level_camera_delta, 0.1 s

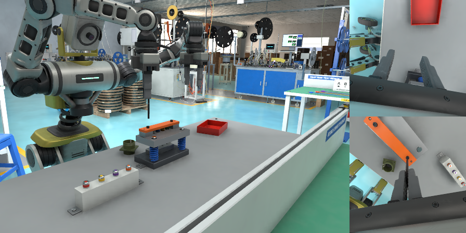R -80 126 789, 0 100 0, 32 0 -95, 5. L 78 121 1092, 0 100 0, 76 0 -65, 50. Base. Camera 1143, 1 24 97, 100 -2 0

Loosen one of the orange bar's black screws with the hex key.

R500508500500500500495 L500500500 B500500500
